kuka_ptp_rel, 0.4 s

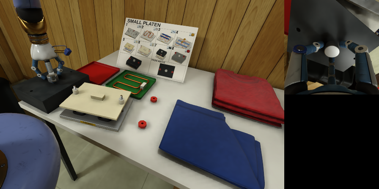R joints -11 48 35 100 -38 44 -114, 446 290 80, 0 1 -100, -100 1 0, 47, tips 0 -31 146, 27 16 147, -26 16 146. Torso joints 578. Camera 109 -271 416, 74 30 -60, 42 -90 7

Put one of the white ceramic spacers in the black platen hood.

PTP_REL {A1 0.24, A2 -0.58, A3 0.38, A4 0.14, A5 0.34, A6 0.44, A7 -0.17}
GRIP(52.3)
SET_thumb({thumb_x 0.0, thumb_y 2.9, thumb_z 0.6})
SET_index({index_x -3.6, index_y -2.1, index_z 0.8})
SET_middle({middle_x 2.6, middle_y -1.1, middle_z 0.0})
